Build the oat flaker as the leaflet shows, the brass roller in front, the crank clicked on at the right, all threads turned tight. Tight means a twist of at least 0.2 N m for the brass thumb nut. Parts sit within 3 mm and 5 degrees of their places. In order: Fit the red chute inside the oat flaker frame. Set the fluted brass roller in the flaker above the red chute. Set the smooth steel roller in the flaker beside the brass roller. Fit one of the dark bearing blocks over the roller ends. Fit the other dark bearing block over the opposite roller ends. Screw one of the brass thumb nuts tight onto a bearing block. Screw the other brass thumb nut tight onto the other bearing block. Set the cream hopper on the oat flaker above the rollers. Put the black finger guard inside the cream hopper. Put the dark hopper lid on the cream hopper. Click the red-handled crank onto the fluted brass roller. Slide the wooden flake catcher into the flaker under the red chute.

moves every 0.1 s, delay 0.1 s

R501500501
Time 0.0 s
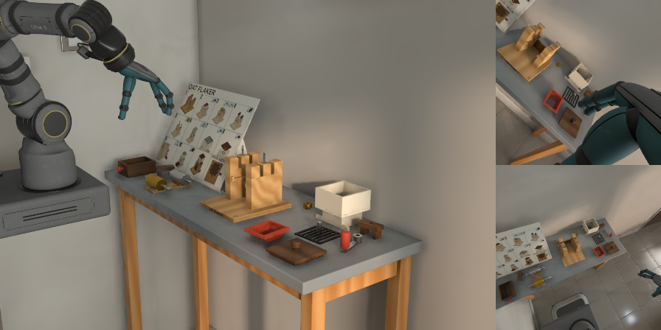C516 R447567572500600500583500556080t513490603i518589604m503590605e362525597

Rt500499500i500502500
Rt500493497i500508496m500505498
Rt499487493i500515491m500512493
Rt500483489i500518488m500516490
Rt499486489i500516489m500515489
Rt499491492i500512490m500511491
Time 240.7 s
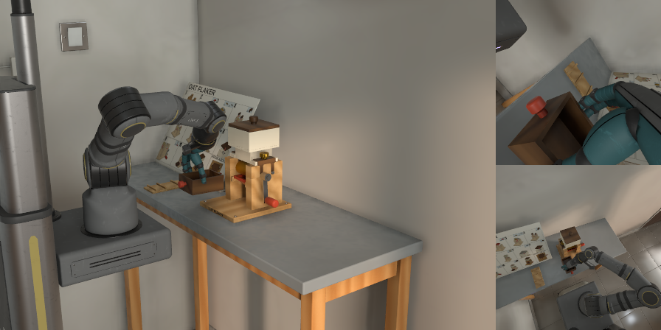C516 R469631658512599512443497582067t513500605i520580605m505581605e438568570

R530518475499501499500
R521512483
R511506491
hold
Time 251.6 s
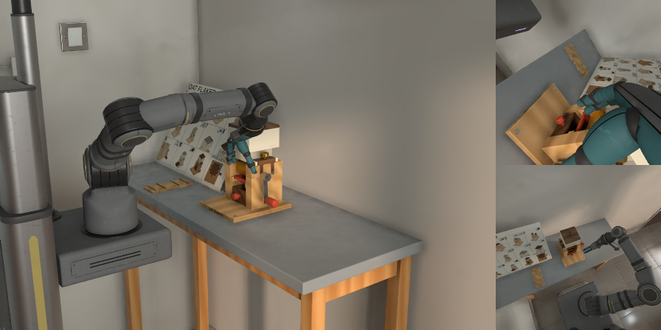C516 R497613632515598513444498583080t512489603i520589604m505590605e440571568

hold
hold
hold
hold
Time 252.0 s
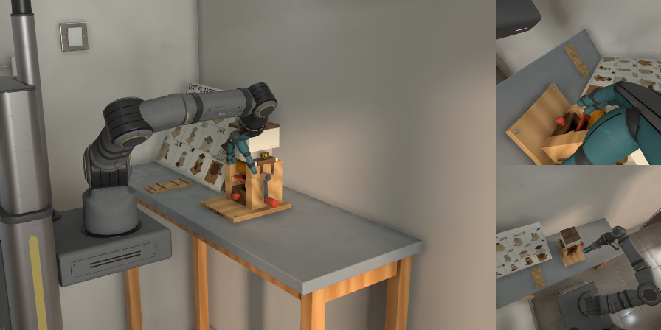C516 R497613632515598513444498583080t512489603i520589604m505590605e440571568

hold
hold
hold
hold
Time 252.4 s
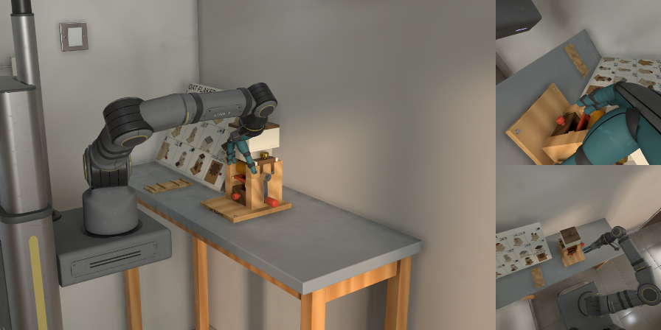C516 R497613632515598513444498583080t512489603i520589604m505590605e440571568

done
